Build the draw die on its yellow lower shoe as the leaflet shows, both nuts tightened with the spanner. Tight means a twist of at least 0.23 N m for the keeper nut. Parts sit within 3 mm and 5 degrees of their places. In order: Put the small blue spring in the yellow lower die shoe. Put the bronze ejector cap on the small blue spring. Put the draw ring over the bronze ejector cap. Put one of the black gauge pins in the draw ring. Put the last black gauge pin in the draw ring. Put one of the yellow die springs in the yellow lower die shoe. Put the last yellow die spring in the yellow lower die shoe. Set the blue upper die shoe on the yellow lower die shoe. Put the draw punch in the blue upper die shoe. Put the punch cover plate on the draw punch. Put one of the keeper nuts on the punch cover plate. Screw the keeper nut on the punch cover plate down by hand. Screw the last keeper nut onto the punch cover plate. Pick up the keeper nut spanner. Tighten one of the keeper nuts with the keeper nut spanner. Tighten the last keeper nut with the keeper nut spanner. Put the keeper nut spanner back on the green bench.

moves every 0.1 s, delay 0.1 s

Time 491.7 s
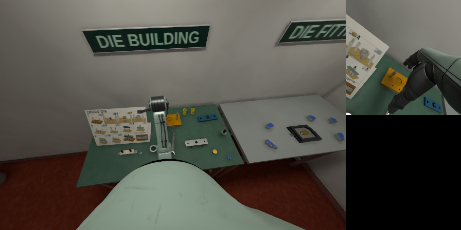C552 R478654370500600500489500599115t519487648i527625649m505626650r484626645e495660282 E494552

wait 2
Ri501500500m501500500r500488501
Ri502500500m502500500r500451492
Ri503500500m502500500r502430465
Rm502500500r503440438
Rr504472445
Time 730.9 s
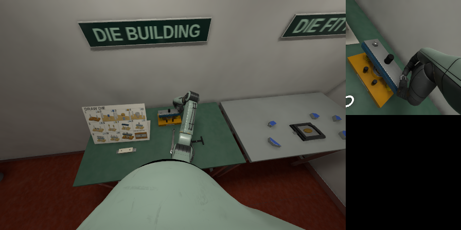C552 R512684404500600499448500586003t522540627i525570630m508553578r487550570e514650301 E494552

hold
Rt500501499i500498498m500500502r500500501
Rt500497500i501504500m500500503r500499503
Rt499497500i502504500m500500504
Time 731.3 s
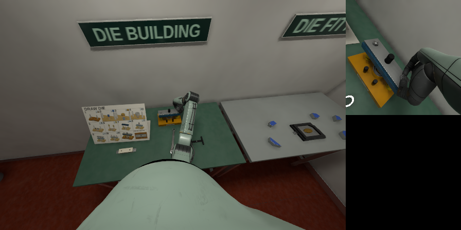C552 R512684404500600499448501586004t522540627i524572630m508553580r487550571e514650300 E494552

Rt495498500i506502500r500499503
Rt490500500i508498500m500500503r500500502
Rt489503500i510495500r500500502
Rt492504501i506495500m500500502r500500502
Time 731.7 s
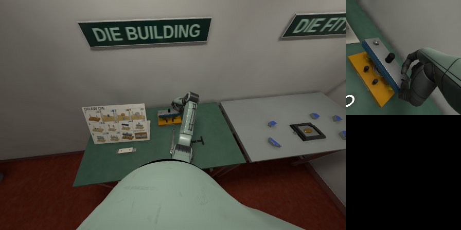C552 R512685403500600499448501586005t512538627i534573630m508553584r487549574e514650300 E494552

Rt498505500i502494499r500500502
Rt503506499i497493498m500500501
Rt505507499i495493498m500500501r500500501
Rt505504499
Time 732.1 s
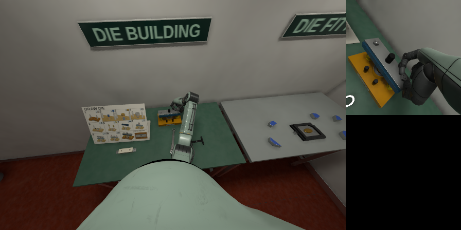C552 R512685403500600499448501586000t511544627i535567630m508553585r487549576e514650300 E494552

R501500500i496496498m500500501r500500501
Rt505502499i496496498
Rt505502498i495496497m500500501
Rt507502498i495497497
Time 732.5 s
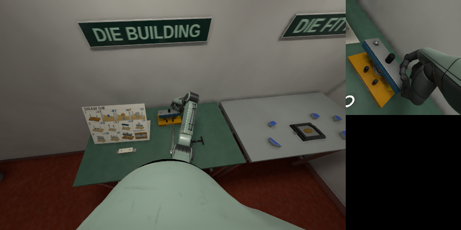C552 R512685404500600499448501586000t514543628i532569631m508553586r487549577e514650300 E494552

Rt507502498i495496497
Rt507503498i495496497
Rt506504498
Rt505504498
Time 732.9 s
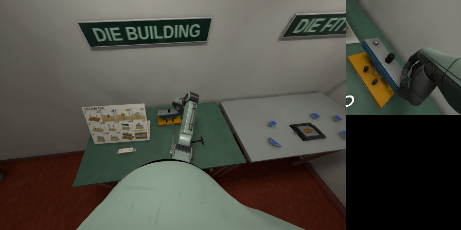C552 R512685404500600499448501586002t521540628i525571631m508553586r487549577e514650300 E494552

Rt502499500i499500500
Rt501497500i499503500r500500501
Ri500504499
Rt497498499i503502499
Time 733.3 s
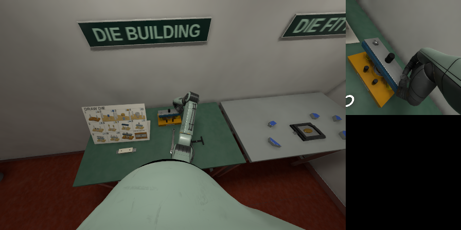C552 R512685404500600499448501586006t523538628i524573631m508553586r487549577e514650300 E494552

Rt491500500i508499500
Rt487502500i511496500
Rt489504500i510495500
Rt495505500i504494500
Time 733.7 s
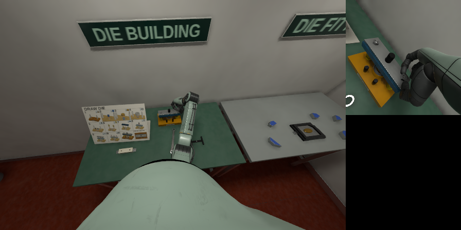C552 R512685403500600499448501586004t511539627i535572630m508553586r487549578e514650300 E494552

Rt501506499i498493499
Rt505507499i496493498
Rt505505499i495494498
Rt505503500
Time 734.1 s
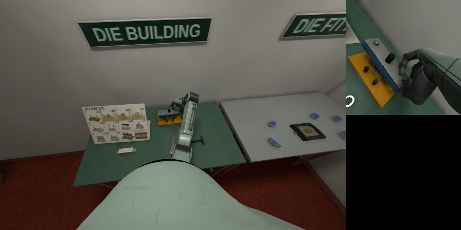C552 R512685404500600499448501586000t512544627i535567630m508553586r487549578e514650300 E494552

Rt505502499i496496498
Rt505502498i496496497
Rt506502498i495496497
Rt507502498i495496497
